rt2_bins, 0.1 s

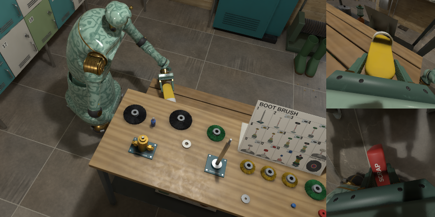R 300 -158 171, 1 39 -92, -1 -92 -39, 34. L 613 -17 542, 35 -82 -45, -92 -39 0, 73. Base. Camera 742 -1211 1994, -7 57 -82, 98 21 6

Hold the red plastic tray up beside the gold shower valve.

0 128 128 128 128 128 128 198 128 129 121 129 128 131 104 128 128 128
